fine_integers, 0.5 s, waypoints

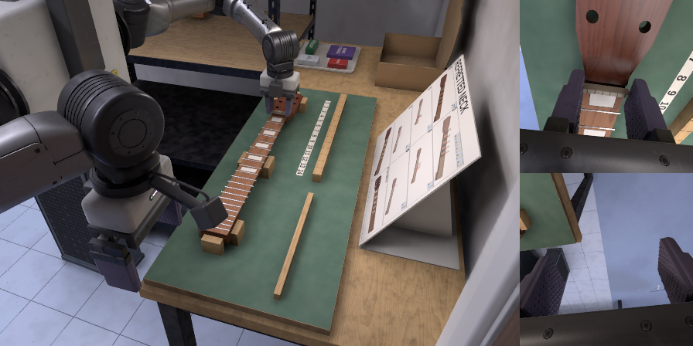R 380 -300 274, 0 0 -100, 0 -100 0, 94. L 369 382 85, 0 0 -100, 100 -3 0, 42. Base. Camera 606 -572 638, -23 75 -62, 96 29 -1
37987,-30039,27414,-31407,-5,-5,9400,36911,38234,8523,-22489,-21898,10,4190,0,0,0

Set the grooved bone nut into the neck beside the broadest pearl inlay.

38017,-30050,27432,-31412,-7,-3,9400,36882,38182,8030,-22468,-21915,-41,3120,-1,-17,0
